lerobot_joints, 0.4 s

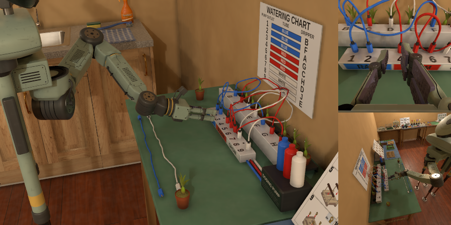R joints -59 109 112 139 -2 -60 67, 764 -69 75, 93 -20 -31, -20 -98 1, 24. Torso joints 602. Base. Camera 134 -1215 720, 34 83 -44, 91 -41 -6
{"j1.pos": -59.3, "j2.pos": 108.6, "j3.pos": 111.6, "j4.pos": 139.1, "j5.pos": -2.3, "j6.pos": -60.2, "j7.pos": 66.9, "grip.pos": 20, "t1.pos": 601.7, "forward.pos": 0.0, "left.pos": 0.0, "turn_left.pos": 0.0}

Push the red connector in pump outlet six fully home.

{"j1.pos": -43.5, "j2.pos": 99.8, "j3.pos": 116.1, "j4.pos": 137.4, "j5.pos": 6.9, "j6.pos": -79.8, "j7.pos": 66.3, "grip.pos": 20, "t1.pos": 601.7, "forward.pos": -0.1, "left.pos": 0.1, "turn_left.pos": 0.0}
